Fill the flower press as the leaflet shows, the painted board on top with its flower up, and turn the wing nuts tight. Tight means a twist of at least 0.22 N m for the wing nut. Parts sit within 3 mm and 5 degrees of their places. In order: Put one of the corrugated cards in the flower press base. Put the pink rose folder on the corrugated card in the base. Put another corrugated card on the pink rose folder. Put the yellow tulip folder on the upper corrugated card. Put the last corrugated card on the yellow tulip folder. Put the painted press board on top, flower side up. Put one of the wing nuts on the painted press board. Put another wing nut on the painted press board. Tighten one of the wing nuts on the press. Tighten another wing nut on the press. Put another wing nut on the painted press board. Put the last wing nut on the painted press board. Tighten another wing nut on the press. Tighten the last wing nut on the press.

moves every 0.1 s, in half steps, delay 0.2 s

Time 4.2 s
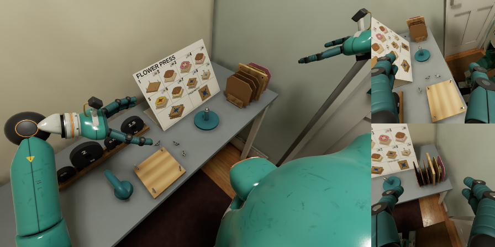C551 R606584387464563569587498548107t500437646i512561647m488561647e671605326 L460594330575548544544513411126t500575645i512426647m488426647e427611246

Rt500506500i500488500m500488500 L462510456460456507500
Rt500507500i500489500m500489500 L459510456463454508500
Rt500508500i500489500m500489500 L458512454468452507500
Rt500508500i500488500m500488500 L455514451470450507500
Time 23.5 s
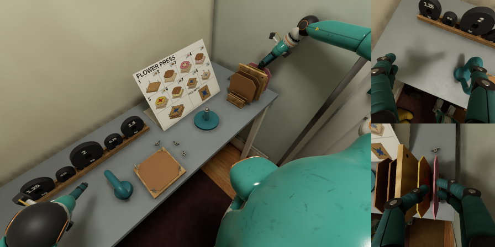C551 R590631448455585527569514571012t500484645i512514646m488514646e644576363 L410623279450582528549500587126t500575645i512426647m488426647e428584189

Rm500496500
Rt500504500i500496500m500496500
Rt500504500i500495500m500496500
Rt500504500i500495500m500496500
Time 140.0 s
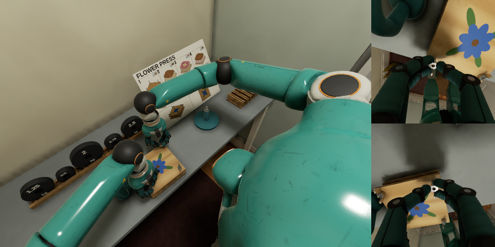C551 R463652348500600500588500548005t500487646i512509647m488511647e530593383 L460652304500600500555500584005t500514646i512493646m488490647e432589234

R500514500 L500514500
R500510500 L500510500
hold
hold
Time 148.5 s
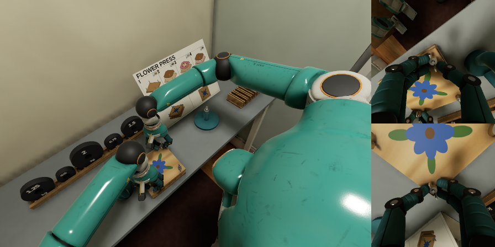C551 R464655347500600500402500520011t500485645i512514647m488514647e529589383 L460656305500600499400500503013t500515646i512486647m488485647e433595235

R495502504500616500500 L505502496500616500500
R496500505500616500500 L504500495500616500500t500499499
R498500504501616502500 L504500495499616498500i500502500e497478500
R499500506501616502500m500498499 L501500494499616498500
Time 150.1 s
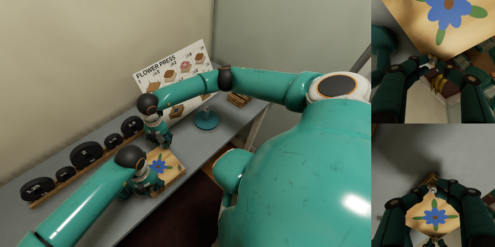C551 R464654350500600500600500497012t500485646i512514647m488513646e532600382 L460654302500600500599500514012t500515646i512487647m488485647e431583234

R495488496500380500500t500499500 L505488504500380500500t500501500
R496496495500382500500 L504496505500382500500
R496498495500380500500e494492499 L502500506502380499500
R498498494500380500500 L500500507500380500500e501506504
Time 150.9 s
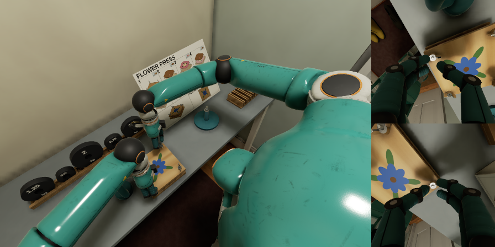C551 R463650348500600500483500599012t500485645i512514647m488514647e529592383 L461650304500600500466500594012t500515645i512486646m488485647e432585236

R505500496500380500500 L495500504500380500500
R506500498500382500500 L494502502501382502500e500508500
R504508499500380500500 L493510500500380500500
R504518499499392498500 L494516499500392500500
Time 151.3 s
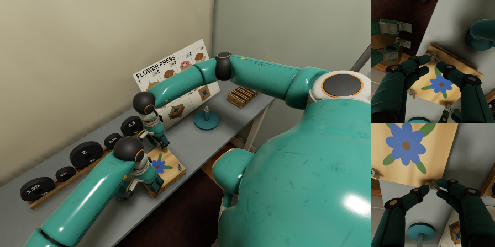C551 R463650347500600500412500548012t500485645i512514647m488514647e529589383 L460651305500600500405500533012t500515645i512486646m488485647e432588236

R503522500499442498500 L497522500
R500522500500502500500 L501522502500504500500
R497516500500558500500 L503516500500558500500
R496506501500598500500 L504506499500596500500
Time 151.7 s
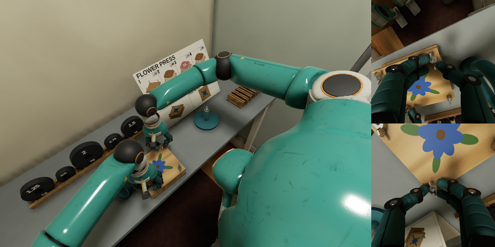C551 R464654347500600500400500492012t500485645i512514647m488514647e529589384 L459654305500600500403500476012t500515645i512486646m488485647e432591235

R494502502500614500500e501518494 L504502499500614500500
R495502504500616500500t500501500 L506502498500616500500
R497500502500616500500m500499499 L505500496500616500500
R496500505501616502500 L505500496500616500500e496480501
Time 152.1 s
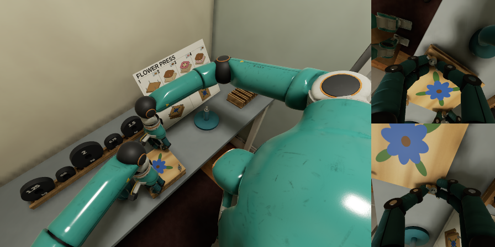C551 R463656347500600500419500559013t500484645i512514647m488515647e529592383 L460656305500600500410500544013t500516646i512485647m488485647e432590236

R498502507501616502500m500498499 L504500495500616500500
R499502506500616500500t500502500 L501500494500616500500t500499500i500502500
R499500506500616500500 L501500494500616500500
R502500506500616500500m500498499 L498500494498616501500
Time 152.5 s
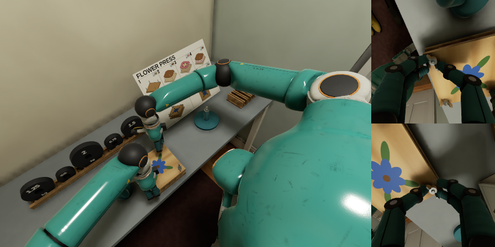C551 R463656348500600500493500600013t500484645i512514647m488515647e529595382 L461656304500600500476500597014t500516646i512485647m488485647e432587236

R504500505500616500500 L498500494498616501500
R504500505500616500500e506520498 L496500495499616498500t500498499i500503499
R504500505502616499500 L495500496499616498500
R505500504502616499500m500498500 L495502496500616500500
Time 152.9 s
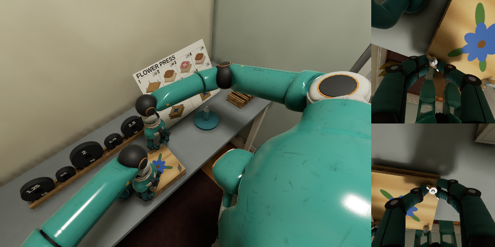C551 R463656349500600500571500570013t500484646i512514647m488515646e530597382 L461656303500600500558500581014t500516646i512485647m488485647e431584235

R507500502500616500500t500503499 L494500499500616500500e500482500
R506502501500608500500m500498500 L494500499500608500500
R503500500500568500500 L496500501500568500500
R502502499500526500500 L498500501500526500500
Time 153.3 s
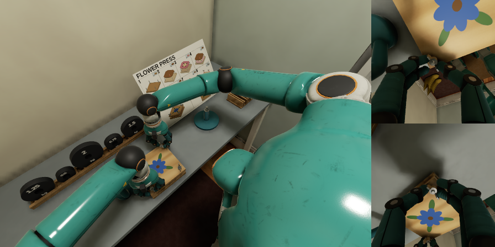C551 R464655350500600500600500493013t500484646i512514647m488514647e532602382 L460656302500600500600500510013t500516645i512486647m488485647e431581235

L500500500t500498500
hold
R500498500500492500500 L500498500500492500500
R498490501500456500500 L503490500500456500500t500498499
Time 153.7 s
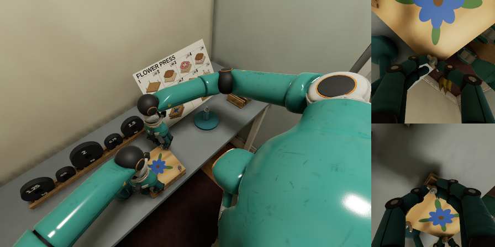C551 R464656350500600500596500473012t500485646i512514647m488514647e532603381 L459656302500600500599500489013t500515646i512486647m488485647e431580235

R496480501500416500500 L506480501500416500500
R494474499500396500500m500500499e491476504 L506476501500396500500i500501500
R494476499500392500500t500499500m500501500 L504478502500392500500t500501500i500499500e498492501
R496486498500394500500 L504488505500394500500
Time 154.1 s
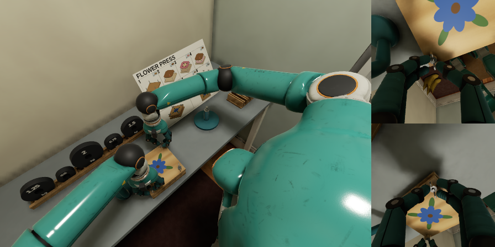C551 R464653350500600500599500514010t500487645i512514647m488513646e531600382 L460653302500600500595500531010t500514645i512488646m488485647e431580235

R495494496500392500500 L504494505500392500500
R496502495500392500500t500499500 L504502505500390500500i500499500
R496500495500392500500 L501500504501392502500
R499500496500392500500 L501500504500394500500
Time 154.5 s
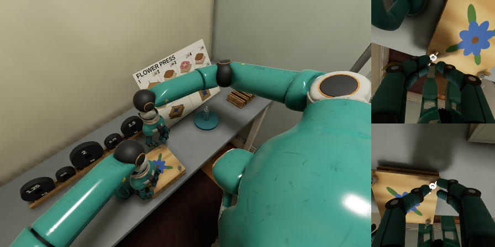C551 R463650349500600500558500581011t500486645i512514647m488514646e530595382 L461651303500600500544500590011t500515645i512487646m488485647e431580235

R499500496500394500500 L499500506500394500500e501504504
R501500494499394498500 L499500506500392500500
R502498493499392498500 L499500506501390502500
R504500495500392500500 L496502505501392502500
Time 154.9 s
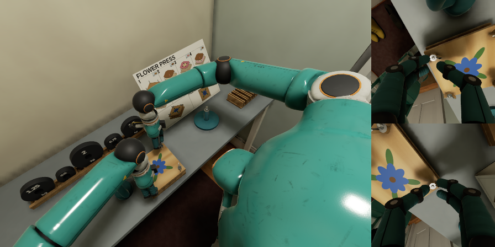C551 R463650348500600500483500599012t500485645i512514647m488514646e529592383 L461651304500600500466500594012t500515645i512486646m488485647e431582236

R504500495500392500500e501498502 L495500504500392500500
R503500498500392500500 L494500502502392499500
R504502499500392500500 L496502501502392499500e500506497
R506508501500394500500 L494508499500394500500
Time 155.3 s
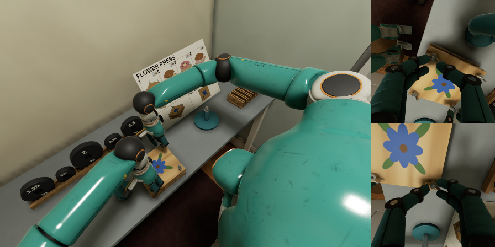C551 R463650347500600500417500556012t500485645i512514647m488514646e529590383 L460651305500600500409500540012t500515645i512486646m488485647e432585237

R504516499499400498500 L494516499500400500500
R502522499500448500500 L497522500500448500500
R499524498500504500500 L500524500500504500500
R497516500500560500500 L504516499500560500500
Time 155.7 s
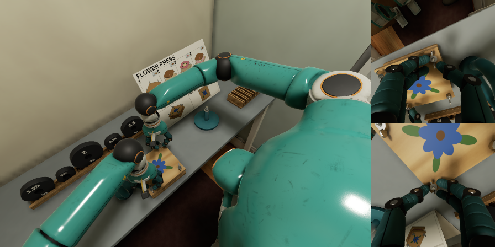C551 R464653347500600500401500487012t500485645i512514647m488514646e529589384 L459653305500600500405500470012t500515645i512486646m488485647e432587236

R496508501500598500500 L506506501500598500500
R496502501500612500500 L506502501500612500500
R495502504500616500500 L506502498500616500500e498482504
R495500504500616500500 L506500498500616500500
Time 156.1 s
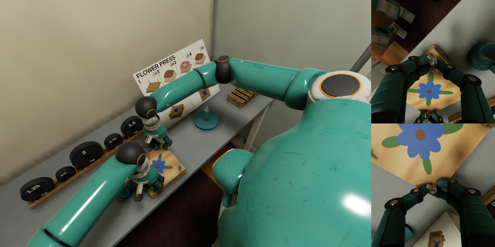C551 R463656347500600500407500536012t500485645i512514647m488514647e529592383 L460656305500600500402500519013t500515645i512486647m488485647e432588236

R496500505501616502500 L505500496500616500500
R499500506501618502500t500501500 L504500495500618500500
R499500506500616500500e505520496 L502500493500616500500
R499500506500616500500 L501500494498616501500t500499501i500502500
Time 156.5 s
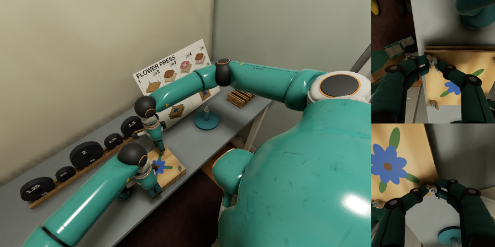C551 R463656348500600500467500594013t500484645i512514647m488515647e529594382 L461656304500600500451500587013t500516645i512485647m488485647e432585237

R502502506500616500500m500498500 L499500496498616501500
R502502506500616500500 L498500494500616500500t500499500
R504500505500616500500t500502500 L496500495499616498500
R504500505502618499500 L496500495500618500500e497482500
